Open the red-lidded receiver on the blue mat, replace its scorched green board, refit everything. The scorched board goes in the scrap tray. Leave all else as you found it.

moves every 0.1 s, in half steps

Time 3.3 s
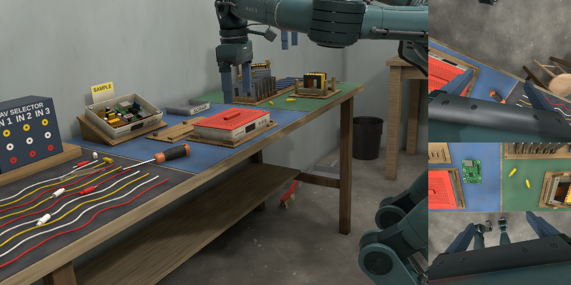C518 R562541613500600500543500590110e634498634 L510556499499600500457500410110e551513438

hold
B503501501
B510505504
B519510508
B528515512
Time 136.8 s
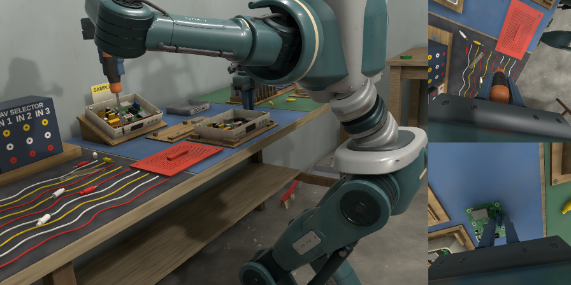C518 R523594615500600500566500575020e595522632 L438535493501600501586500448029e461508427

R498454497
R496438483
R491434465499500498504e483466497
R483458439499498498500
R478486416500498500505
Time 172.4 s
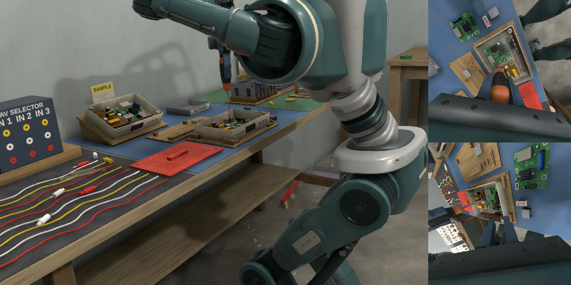C518 R532569591459575448547567558019e630522626 L505554567501600501508501400029e465495503

L501498497502618499500
L501500497502618499500e495520503
L499502498500614500500
L501508497500588500500
L502516499502548499500
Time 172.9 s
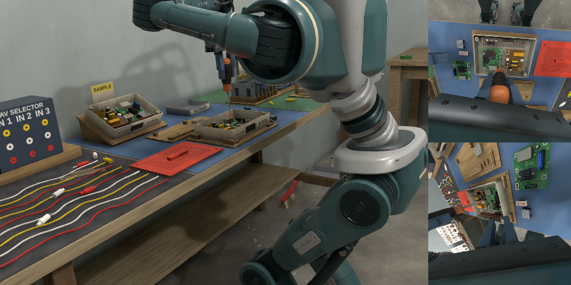C518 R532569591459575448547567558019e630522626 L505555566501600500423501436029e463502504

L500512500500480500500
L501506502498418501500
L502504503498390501500e506478498
L502504503498382501500
L499504503498382501500
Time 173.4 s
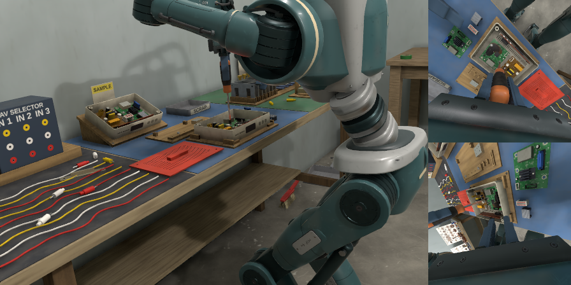C518 R532569591459575448546567558019e630522626 L505556567501600500483500401029e464499504

L499504503498382501500e509474496
L499504503500382500500
L499504503498382501500
L498504504498382501500
L497504502500382500500e512470497
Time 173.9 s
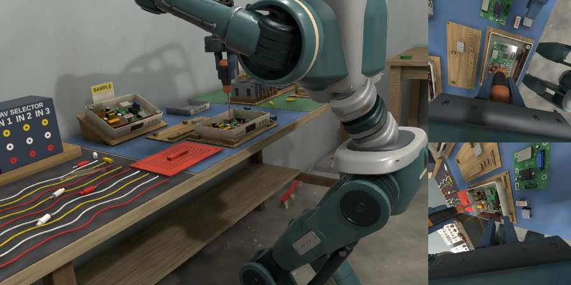C518 R532569591459575448546567558019e630523626 L504556567501600500586499449029e467492503

L497504502500382500500
L498504501499382503500
L498504501498382501500
L497504499498382501500e519466497
L497506499498382501500
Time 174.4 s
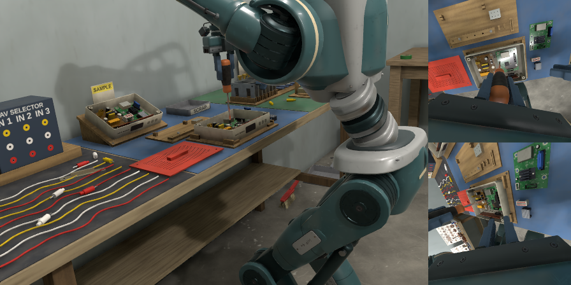C518 R532569591459575448547567558019e630522626 L504556567500600500584500554029e471484502

L499506498499382503500
L499506498499382503500
L499506498498382501500e531464499
L499506498498384501500
L499506498499384503500
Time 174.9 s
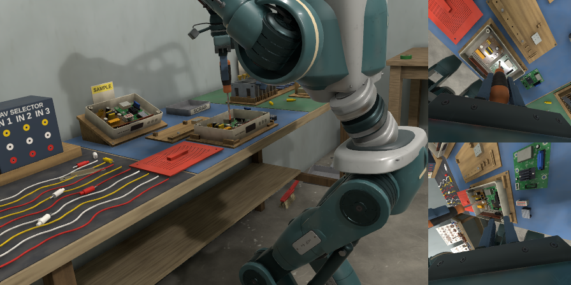C518 R532569590459575448547567558019e630522626 L503556567500600499491501600029e478474502

L501506497499382503500
L501506497498390501500
L500506500498430501500
hold
hold
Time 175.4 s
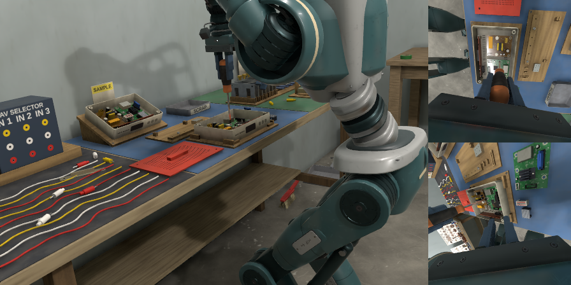C518 R532569591459575448546567558019e630522626 L504556566500600499434501575029e486468502

hold
L497496499502518499500
L498488501502542499500
L498488501502574499500
L499494503503602501500
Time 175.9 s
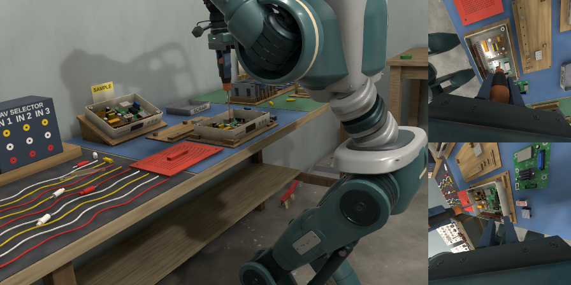C518 R532569591459575448546567558019e630522626 L503554566500600499471501596029e482471501

L498498504503614501500
L499500503502616499500
L501500504502618499500e472532502
L502500503502618499500
L502500503502618499500
